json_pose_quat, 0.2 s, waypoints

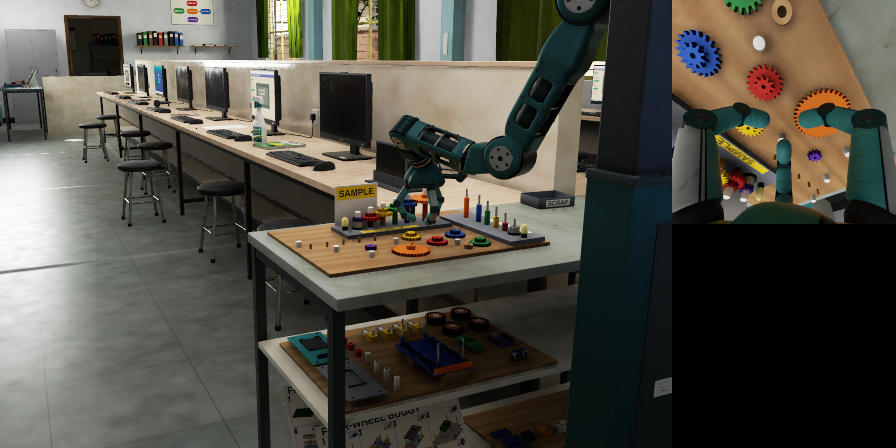R 469 117 840, 1 -1 -100, -38 93 -2, 36, tips 0 -27 137, 23 13 136, -23 13 136. Base. Camera -960 968 1241, 89 -38 -24, -40 -92 0
{"arm": {"position": [0.469, 0.117, 0.840], "rotation": [0.001, -0.193, 0.981, -0.007], "gripper": 0.036, "thumb": [0.000, -0.027, 0.137], "index": [0.023, 0.013, 0.136], "middle": [-0.023, 0.013, 0.136]}, "base": [0.000, 0.000, 0.000]}

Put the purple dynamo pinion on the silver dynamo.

{"arm": {"position": [0.478, 0.171, 0.833], "rotation": [0.004, -0.236, 0.972, -0.002], "index": [0.023, 0.013, 0.137]}}
